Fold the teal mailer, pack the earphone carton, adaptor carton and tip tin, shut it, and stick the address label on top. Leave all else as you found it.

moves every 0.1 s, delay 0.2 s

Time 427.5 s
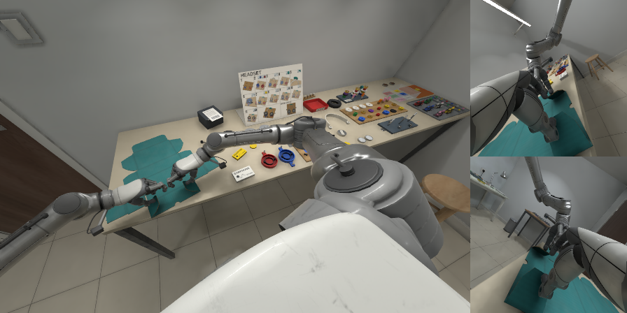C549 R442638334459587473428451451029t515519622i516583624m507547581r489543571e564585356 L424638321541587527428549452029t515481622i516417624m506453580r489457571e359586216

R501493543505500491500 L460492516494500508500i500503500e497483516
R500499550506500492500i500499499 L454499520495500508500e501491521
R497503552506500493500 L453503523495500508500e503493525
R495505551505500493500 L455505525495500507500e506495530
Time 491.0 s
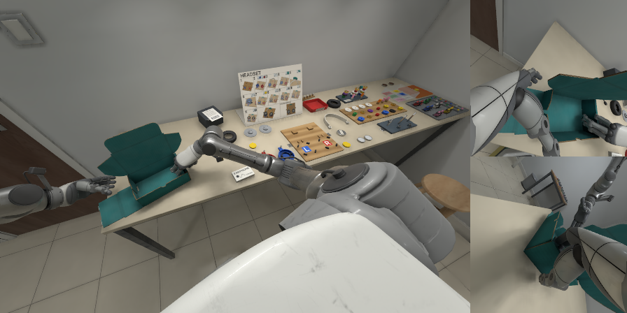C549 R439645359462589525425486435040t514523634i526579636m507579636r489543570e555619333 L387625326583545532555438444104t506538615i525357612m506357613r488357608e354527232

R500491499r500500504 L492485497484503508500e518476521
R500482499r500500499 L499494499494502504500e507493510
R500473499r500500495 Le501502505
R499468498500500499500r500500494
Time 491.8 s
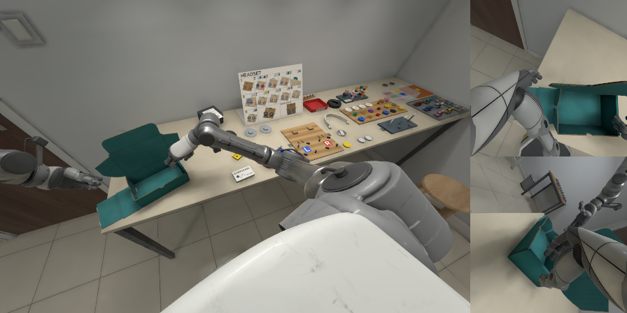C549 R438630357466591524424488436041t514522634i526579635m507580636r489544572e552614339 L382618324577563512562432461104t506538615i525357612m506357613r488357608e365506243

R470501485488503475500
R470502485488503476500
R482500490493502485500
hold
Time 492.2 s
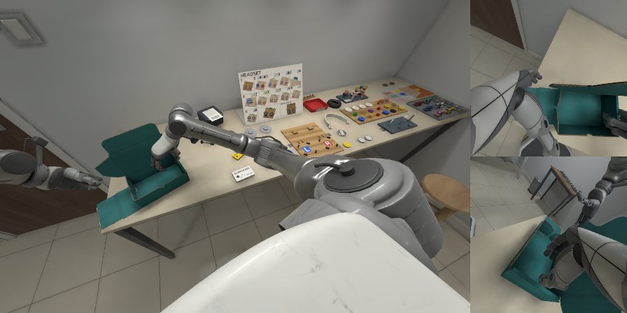C549 R428629351497600509421503439041t514522634i526579635m507580636r489544572e532605346 L382618324577563512562432461104t506538615i525357612m506357613r488357608e365506243

hold
R503499500500500501500
Lt500501499i500501500
Lt500499502i498504505m500508504r500501501
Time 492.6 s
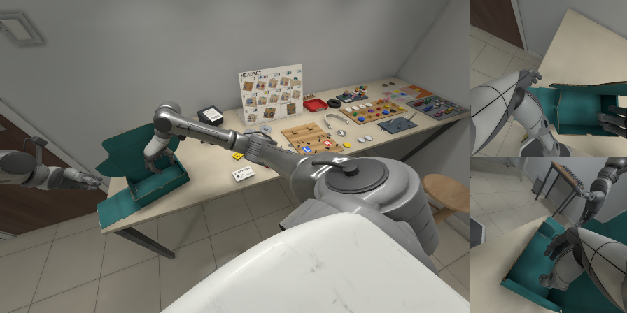C549 R426629350506600505420508440041t514522634i526579635m507580636r489544572e522601347 L382618324577563512562432461104t506538615i525357612m506357613r488357608e365506243

Lt501491508i495512513m499540510r499525512
Lt502480514i493520517m499576495r498571506
Lt503476514i494525516m500578472r500590475
Lt502482509i496519510m501550463r502566455
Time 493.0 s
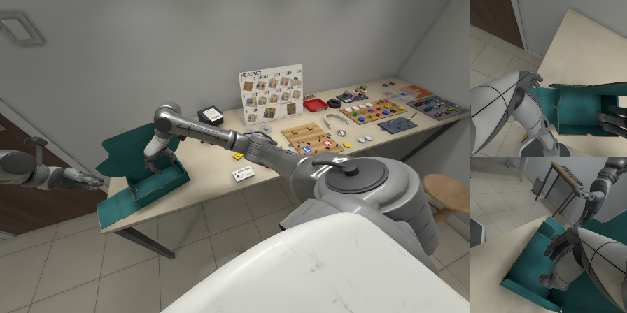C549 R426629350506600505420507440041t514522634i526579635m507580636r489544572e523601347 L382618324577563512562432461104t506533621i521365621m506385621r488374617e365506243

Lt501490504
Lm501505490
Lm500502494r501501493
Lr500501495
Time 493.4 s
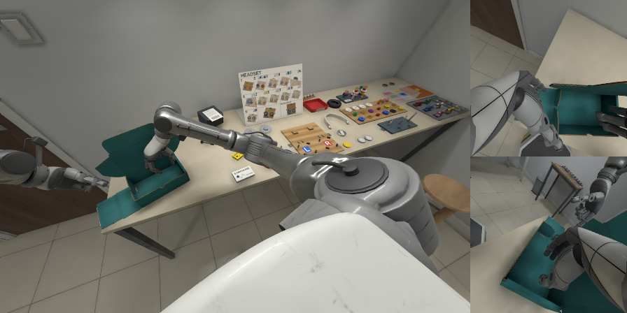C549 R426629350506600505420507440041t514522634i526579635m507580636r489544572e522601347 L382618324577563512562432461075t509511633i516387634m506451585r489456577e365506243

Lm500501497
hold
hold
hold
hold
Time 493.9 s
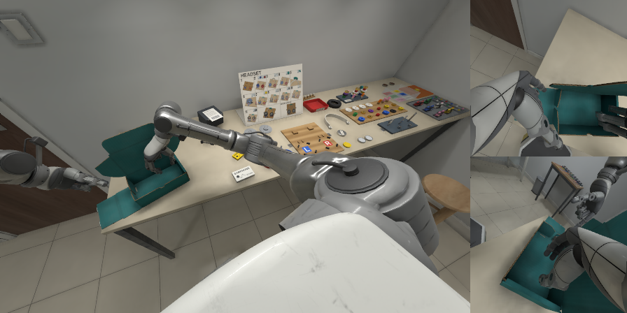C549 R426629350506600505420507440041t514522634i526579635m507580636r489544572e522601347 L382618324577563512562432461074t509510633i516387634m506453580r489457572e365506243

R499512499 L494502494508511504500t501493501i500509501
R498525499 L487505488515521509500t502490501i500512501
R498530498 L483507484518525510500t502488501i500513501
R498528498 L484507484519525510500t502489500i500511499
R498525498500499500500 L484507484519525510500t502489497i500511496e479539460
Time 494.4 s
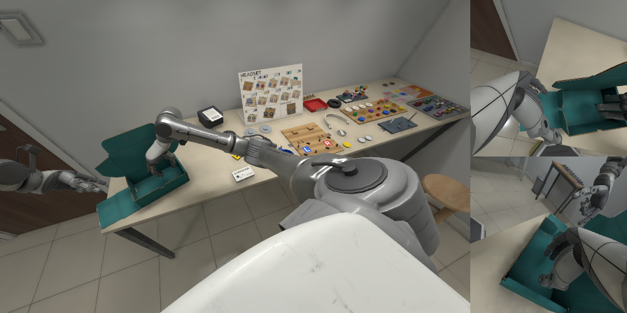C549 R425636350506600504420507440041t514522634i526579635m507580636r489544572e522603346 L378620320573568506557444440060t510502634i516398635m506453580r489457572e361510238

R499522498 L486506486519525510500t502489494i500510492e482543460
R501517499 L489506489519525510500t503490491i500509490e486545466
R501511500 L493506491519525510500t502491491i500504495e490544474
R501507500 L497506494518525509500t501497495i500504496
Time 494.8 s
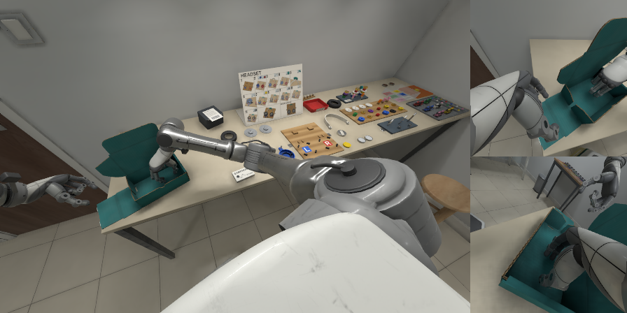C549 R424647349506600504421508439041t514522634i526579635m507580636r489544572e522607343 L371624314562578500534473410038t513487629i516413629m506453580r489457572e353525221

R502508501 L499507496518525510500t500498498i500504499
R502508501 L499508498519525510500i500503499
Ri500502501m500502501 L499507499519525510500
Ri500503501m500503501 L499507498518525510500t500497500
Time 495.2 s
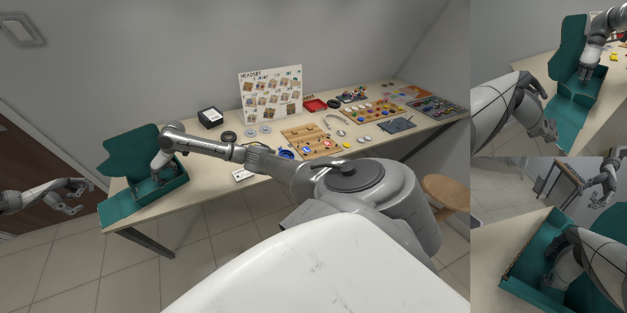C549 R423649350505600504421506439040t514522634i526578634m507578635r489544572e522608343 L368628312550587501499502400029t514482623i516419624m506453580r489457572e349542211

Rm500504501 L499507497518525510500t500499501i501503499r500500499e503531498
R503508501i499504502 L498507497518525510500t500500499i500501500r501500500e503528503
Ri499504502m500504501 L498508498518525510500t500501500i500501500e504526505
Ri499505502m500505501 L499509498517524509500t500496499i500504499m500500498r500499499e504524508
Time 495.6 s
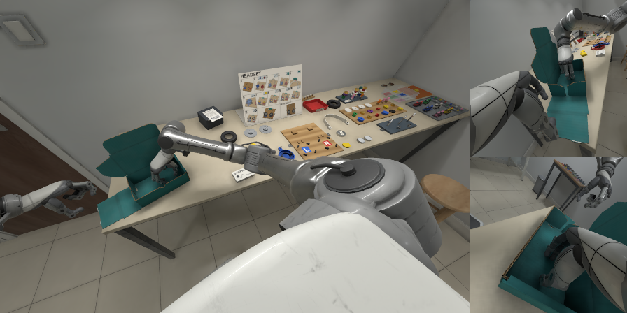C549 R423649350505600503421506439040t514522634i526578634m507578635r489544572e522608342 L366632311538592510461525412027t515480623i517421623m506453580r489457571e350557207

Rm500504501 L498510498516522508500t500499500i500499500m501500500r500499500
Ri500506501 L499515498511516506500t500499500m500500501
L500520499506509504500m500500501r500500501
Ri500507501 L500524500
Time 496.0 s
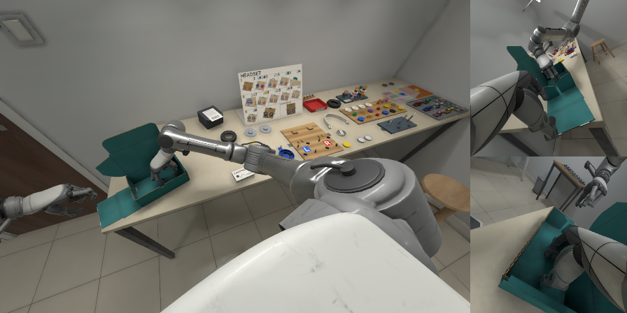C549 R423648350504600503421505439041t514522634i525578635m507580635r489544572e522608343 L365635310531593521431537439025t515478622i517422623m507453579r489456571e351567209

Ri500507502m500502502 L501524501
L501515500
L500505500
Ri500508501
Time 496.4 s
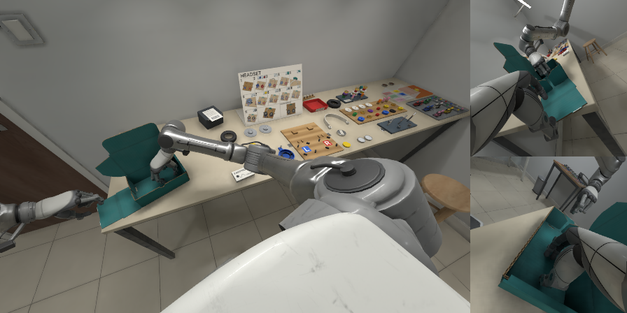C549 R423648350504600503421505439041t514522634i526578635m507580635r489544572e522608343 L365645310530593523427538443026t515479622i517420623m507453580r489456572e354574212

L501499501
R502509501i500509501
hold
Ri500510501m500501501 L500500501
hold
L500500501
Ri500510501
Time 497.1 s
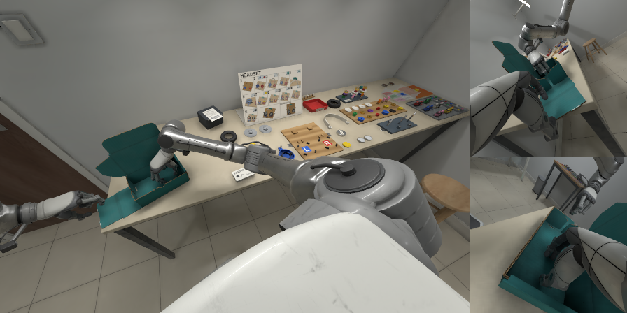C549 R423648350504600503421505439041t514522634i526578635m507580635r489544572e521608343 L364646310530593523427537443026t515479622i517420623m507453580r489456572e354575212

Ri500511501
hold
Rm500500501 L502503501502500498500
Ri500511501 L503511501505500495500
Ri500512501 L504516502505500493500e508519507
L504516502504500494500e508517509
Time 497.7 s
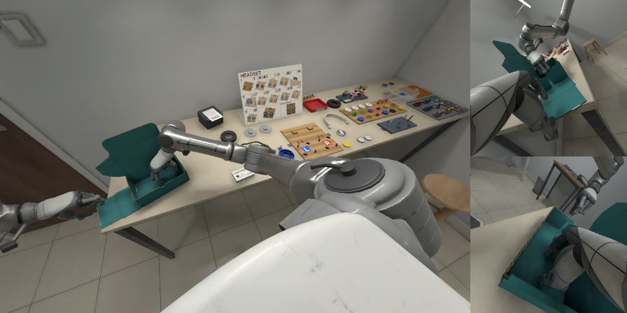C549 R423648350504600504421505439041t514522634i526578635m507581635r489544572e521608343 L365646311531592524427539444026t515479622i517420623m507453580r489456572e354576212

L504512503503500496500
L506508504502500497500
Rm500500501 L507505505
L508502506
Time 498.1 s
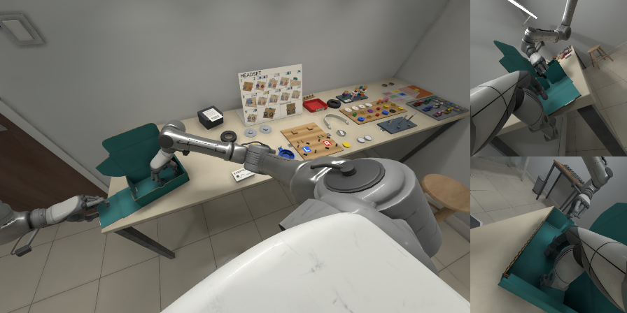C549 R423649350504600503421505439043t514522634i526581635m507580635r489544572e522608343 L367653312539587530431549447026t515479622i517420623m507453580r489456572e357584215

Ri500508501 L507497505500500501500
L505491504499500502500
L504488503498500502500
L505487503498500503500
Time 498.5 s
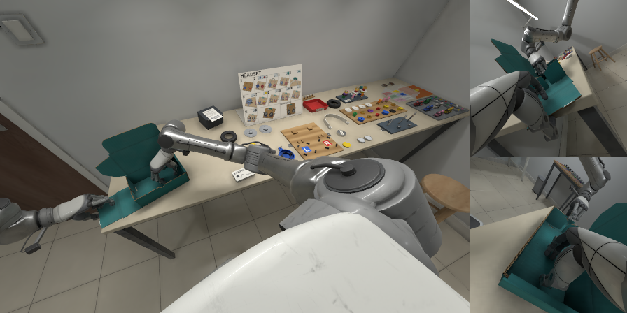C549 R423649350504600503421505439043t514522634i526581635m507580635r489544572e522608342 L369654314539587530431550447026t515479622i517420623m507453580r489456572e358585216

Ri500507502 L508487504498500503500
L511488506498500503500e495486502
Rm500500501 L514488507498500503500
Ri500507501 L516487509
